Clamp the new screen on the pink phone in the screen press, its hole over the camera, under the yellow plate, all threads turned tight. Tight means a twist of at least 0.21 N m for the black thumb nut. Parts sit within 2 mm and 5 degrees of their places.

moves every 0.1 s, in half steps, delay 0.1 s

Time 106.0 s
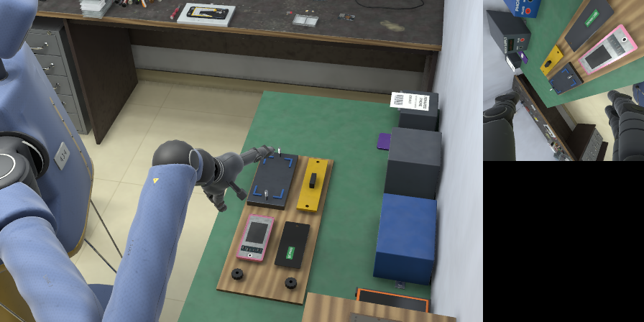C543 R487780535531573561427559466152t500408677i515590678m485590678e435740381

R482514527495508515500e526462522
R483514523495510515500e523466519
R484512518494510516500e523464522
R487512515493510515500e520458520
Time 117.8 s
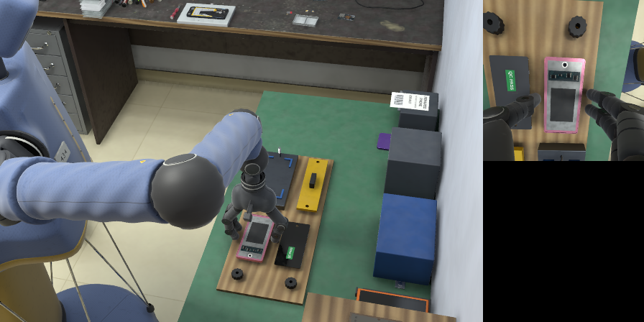C543 R493823526499600500404499527081t500447677i515551678m485551678e468686433

R499510502
hold
hold
R499498502t500509500i500492500m500492500
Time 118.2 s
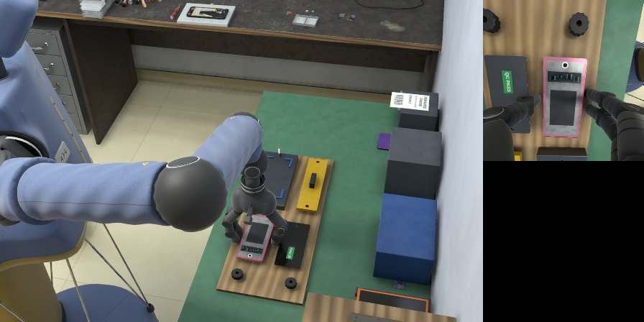C543 R493825526499600500404499527081t500447677i515551678m485551678e469688433

R499494502t500502500i500499500m500499500
Rt500505500i500496500m500496500
Rt500509499i500493499m500493499
Rt500510499i500492499m500492499
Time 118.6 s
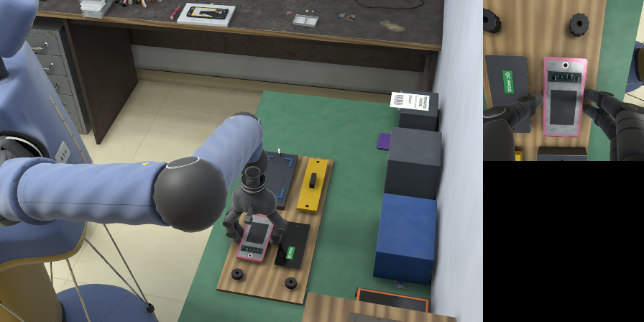C543 R493824526499600500404499527073t500452677i515548678m485548678e469688433

Rt500501500i500495500m500495500
Rt500501500i500499500m500499500
Rt500505499i500496500m500496500
Rt500510499i500494500m500494500
hold
Rt500510498i500493499m500493499
Rt500510499
Ri500492499
R497494503e499494504
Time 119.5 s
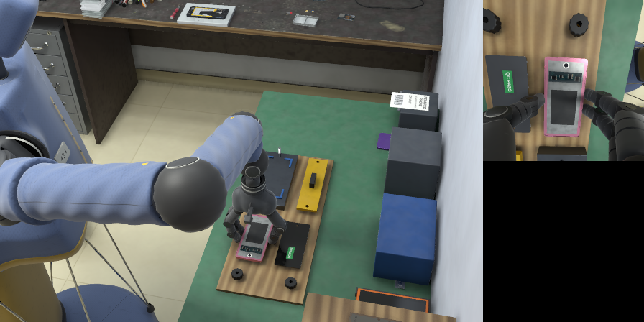C543 R493824526499600500404499527065t500456676i515544678m485544678e469688433

R497490503e497492503
R497482503
R497476500
R497470500
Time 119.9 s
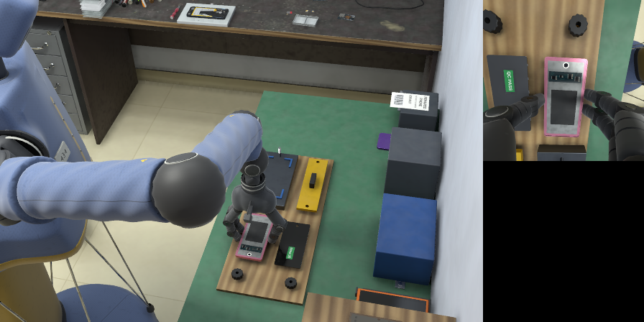C543 R493823526499600500404499527065t500456677i515544678m485544678e468686433

R499468502
R499470502
R499476502
hold
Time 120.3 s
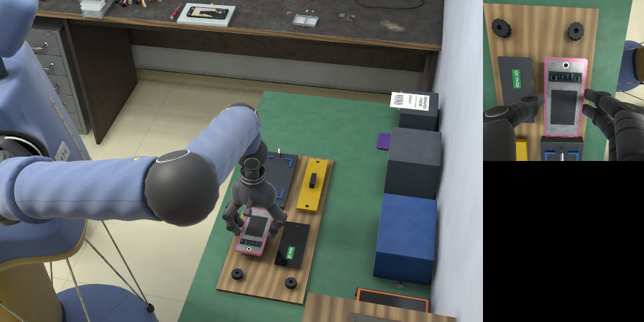C543 R493817526499600501404499527065t500456677i515544678m485544678e466683432

hold
hold
R497496503
R498494506
R503484521
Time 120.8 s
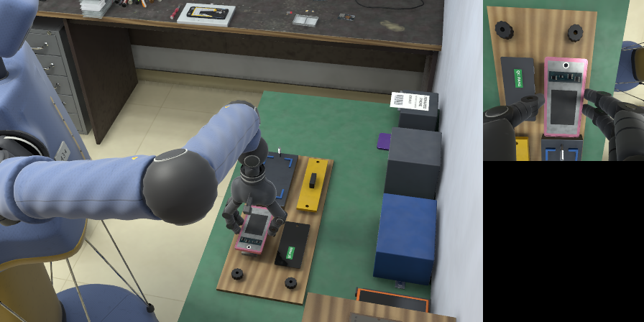C543 R493816526499600500404499527065t500456677i515544678m485544678e465682432

R509476539
R515472563e520482557
R518474581e527482573
R524478602e536488591
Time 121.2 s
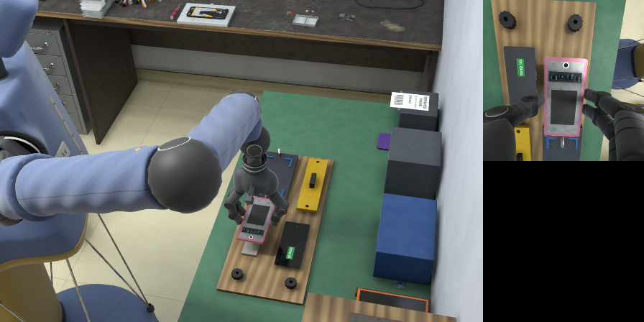C543 R495812534499600500404499527065t500456677i515544678m485544678e468679439

R528482616500498500500e541496603
R531488624e541502612
R530496622e539508612
R526502609
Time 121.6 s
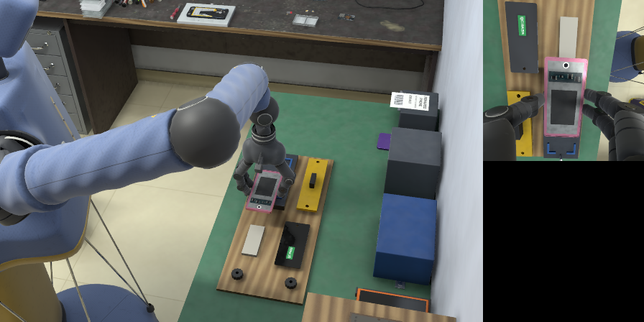C543 R501809557498600500403499526065t500456677i515544678m485544678e476677461

R521504592501498498500
R516510571
R510512553
R507506529
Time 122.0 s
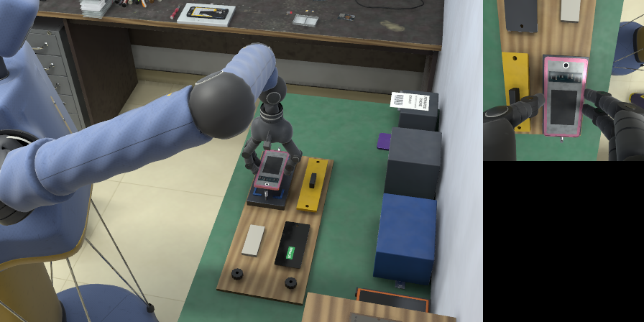C543 R506810576498600500403498525065t500456677i515544678m485544678e482680480

hold
R499498502
hold
hold
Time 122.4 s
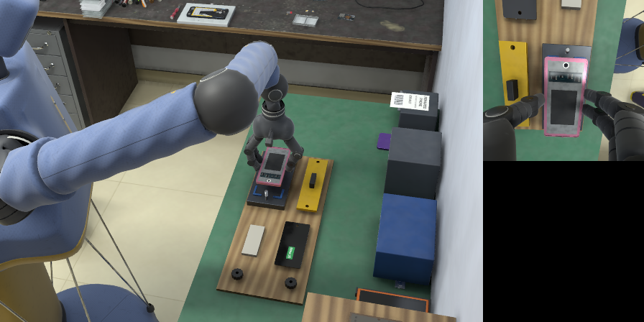C543 R507812581499600500403499525065t500456677i515544678m485544678e483681484

hold
R497498500
hold
hold
hold
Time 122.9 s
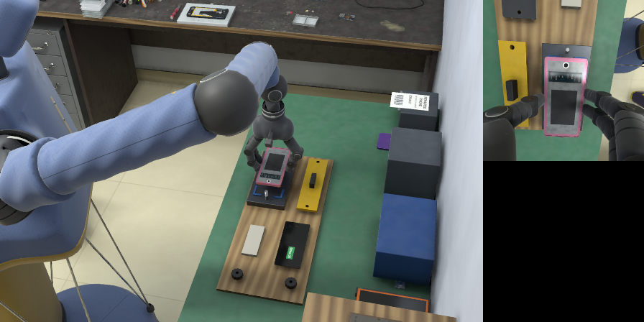C543 R507812581499600500403499525065t500456677i515544678m485544678e483681483

R496506502
R496514502e505508507
R496522502
R496522502
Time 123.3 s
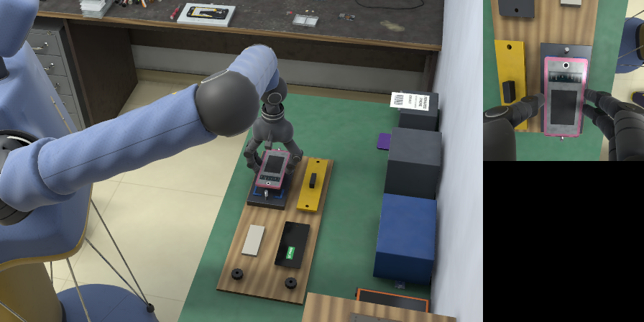C543 R507815581499600500403499525065t500456677i515544678m485544678e483682484

R496520502
R499514502
R499510502
R497504503
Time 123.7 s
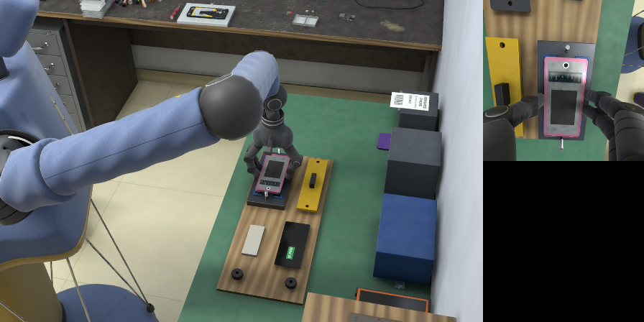C543 R507819581499600500403499525065t500456677i515544678m485544678e485684484

R496500502
hold
hold
hold
R500498503
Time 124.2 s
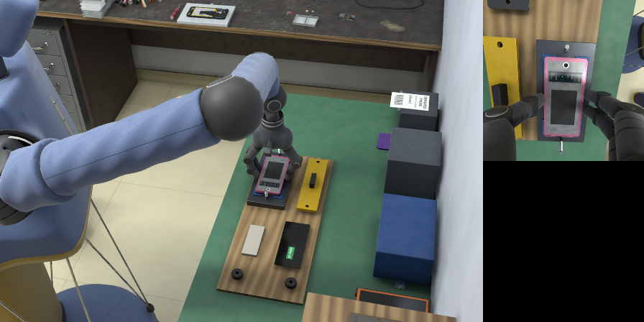C543 R507820581499600500403499525065t500456677i515544678m485544678e485685484

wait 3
Rt500505500i500496500m500496500
R499498502t500501500i500499500m500499500
Rt500499500i500502500m500502500
Rt500497500i500503500m500503500
Rt500496500i500504500m500504500
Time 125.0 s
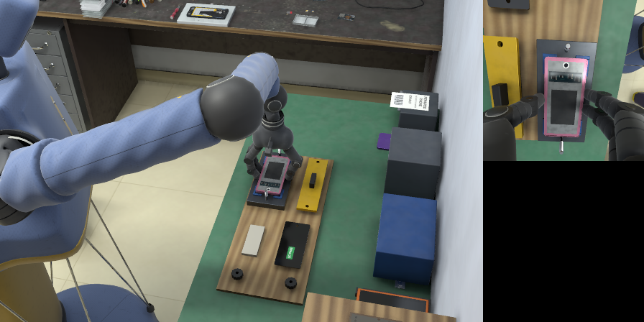C543 R507820581499600500403499525067t500455677i515545678m485545678e485685485

Rt500493500i500504500m500504500
Rt500495500
hold
hold
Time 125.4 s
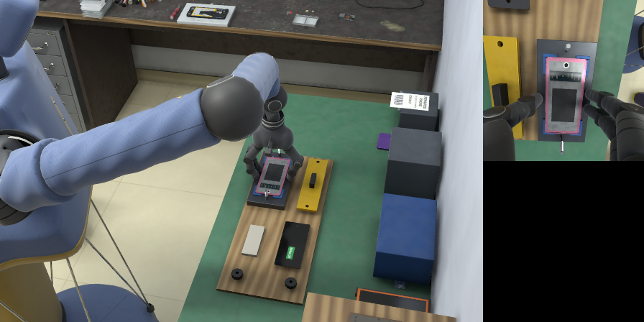C543 R507820581499600500403499525076t500450677i515549678m485549678e485685485

hold
R497494503
R497488503
R497478503
R497466500
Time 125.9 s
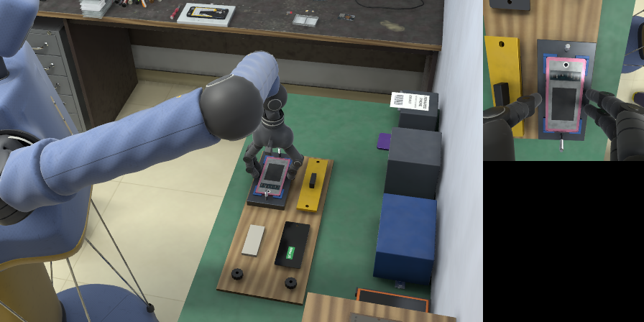C543 R507819581499600500403499525078t500449677i515549678m485550678e485685485

R497460500
R499460502e488478498
R499472502
R497486503
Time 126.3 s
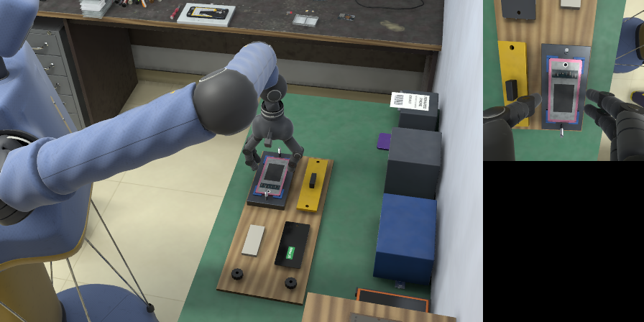C543 R507811581499600500403499525078t500449677i515549678m485550678e483681483

R499496502
hold
hold
R498488490501500496500t500502500i500498500m500498500
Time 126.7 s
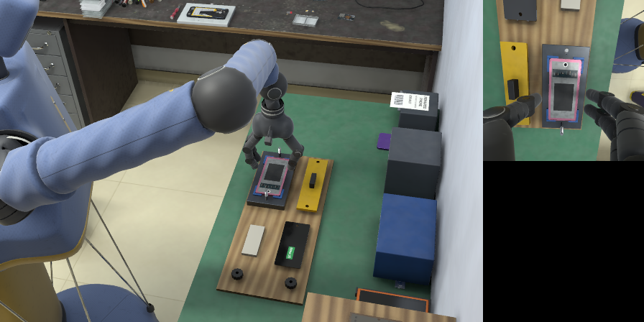C543 R507811581499600500403499525078t500449677i515549678m485550678e482679483

R500478479505500491500t500505500i500496500m500496500
R500474469507500485500t500502500i500498500m500499500
R501476462511500478500i500499500
R502478452513500469500i500501500m500501500e470486412
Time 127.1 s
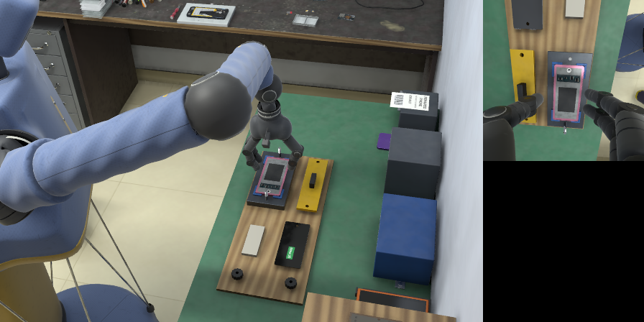C543 R508807576507600504403506525073t500452677i515547678m485547678e480677476

R502478442515500460500t500499500e465488399
R502482430516500453500e463496392
R504488422515502452500e464508391
R506492416510502461500e465516402
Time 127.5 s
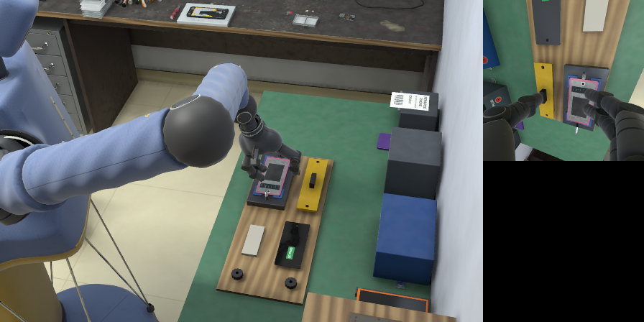C543 R510803562536592515409531527074t500451677i515548678m485548678e473674456

R508498410502502473500e467518412
R511504410494502492500e468516423
R514510412487502512500e472514437
R518516418484502531500e478512455
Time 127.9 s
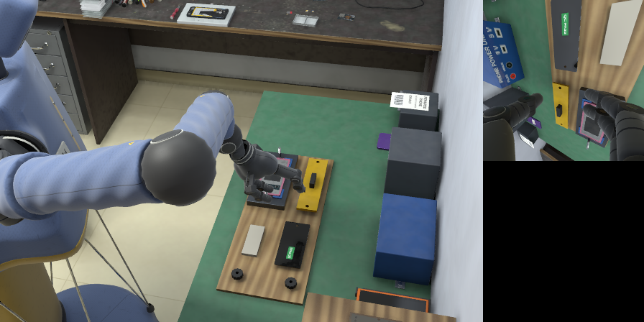C543 R513803543549586515414543528074t500451677i515548678m485548678e465677437

R518522423482502543500
R515526436484500547500
R513530445487500546500
R509530458490502539500
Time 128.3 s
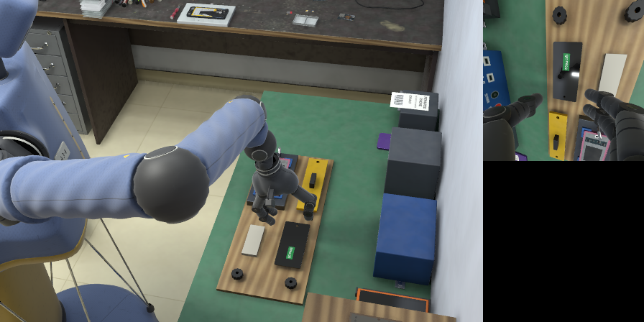C543 R515809527521598505405519525074t500451677i515548678m485548678e463679431

R508530470492502530500e526538506
R504530480495500522500e528554498
R502528486497500513500
R501516493498500506500
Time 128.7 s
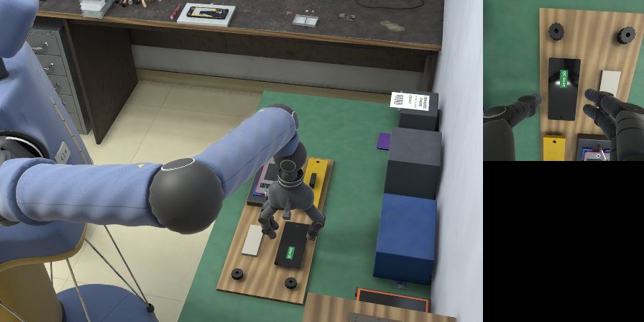C543 R517816520500600501403500525074t500451677i515548678m485548678e467687431

R498504499499500502500
hold
hold
R497506503
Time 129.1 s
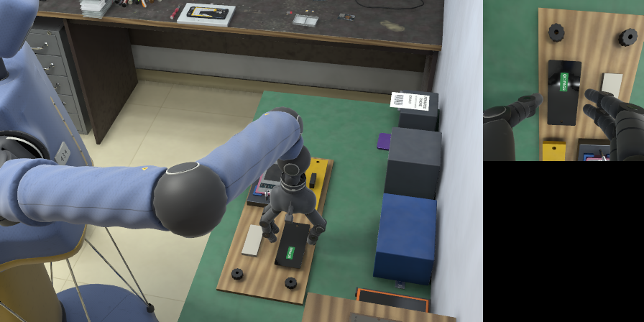C543 R517818520499600500403499525074t500451677i515548678m485548678e469689431

R496514505
R496518505
R496518505
R496518505
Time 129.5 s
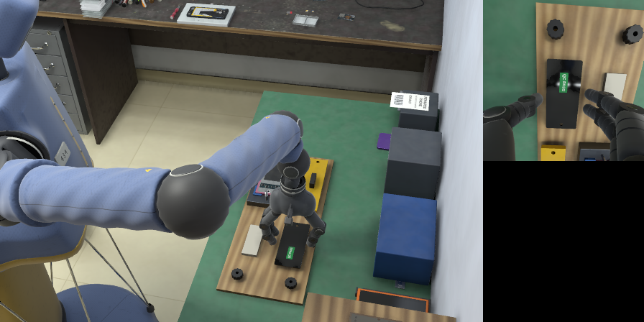C543 R517821520499600500403499525074t500451677i515548678m485548678e470691432

R497516503
R499510502
R499506502
hold
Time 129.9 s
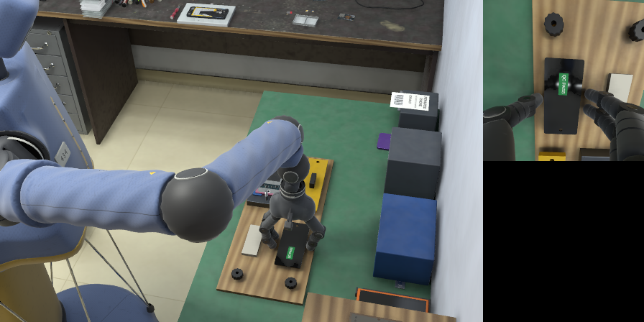C543 R516825520499600500403499525074t500451677i515548678m485548678e471693432

hold
R499500502t500504500i500496500m500496500
R502500501t500505500i500490500m500490500
R503498500i500495500
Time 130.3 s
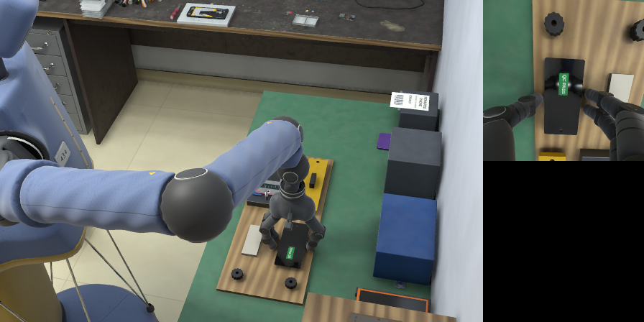C543 R517825520499600500403499525073t500452677i515547678m485547678e471693432

R503498500t500505500i500495500m500495500
Rt500501500i500496500
Rt500503499i500497499m500498499
R499498502m500497499
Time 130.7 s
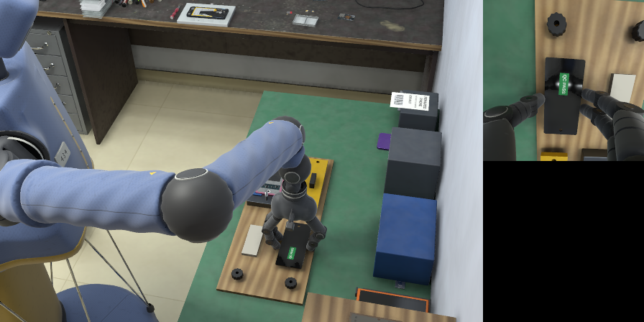C543 R517825520499600500403499525064t500454677i515541678m485541678e471693432

Rm500496499
Ri500498500
Rt500503500m500497500
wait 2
R499496502
R499494502
R499490502
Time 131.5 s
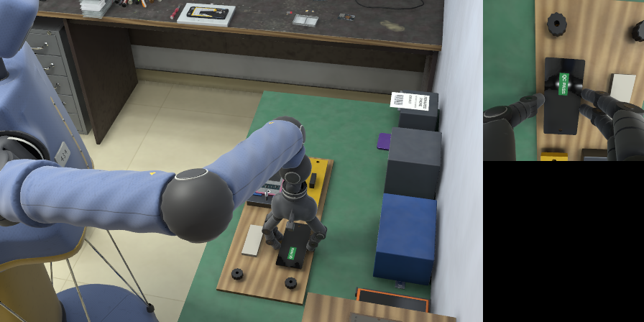C543 R518825520499600500403499525064t500455677i515541678m485541678e471693432

R499486502
R499480502
R499474502
R497470503
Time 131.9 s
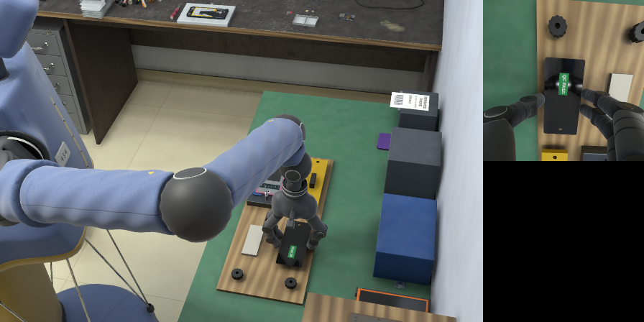C543 R518822520499600500403499525064t500454677i515541678m485541678e471692432

R497470503e493486499
R499476502e494488498
R499482502e495492496
R499488502
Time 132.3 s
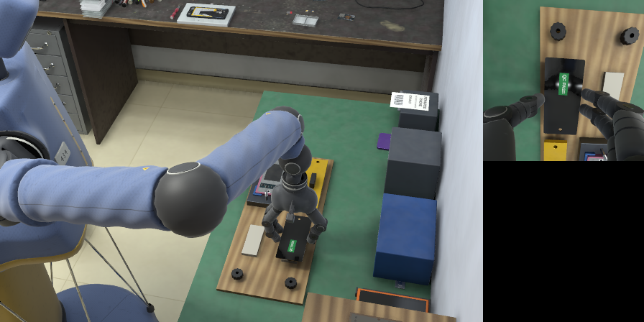C543 R518817520499600500403499525064t500454677i515541678m485541678e469689432

hold
hold
hold
R495490512500482500500
